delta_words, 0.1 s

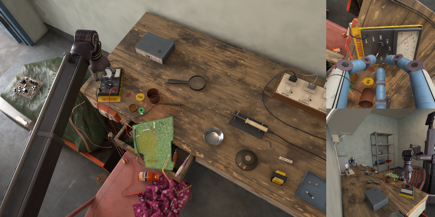R -357 960 680, 0 100 0, 58 0 82, 21, tips 0 -18 147, 15 10 146, -16 9 147. Camera 1059, -9 88 46, 100 10 0

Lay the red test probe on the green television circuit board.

R left 1 near 2 tipaway 3 ccw 1 tipright 1 close 6t500504499i497498499m505497498
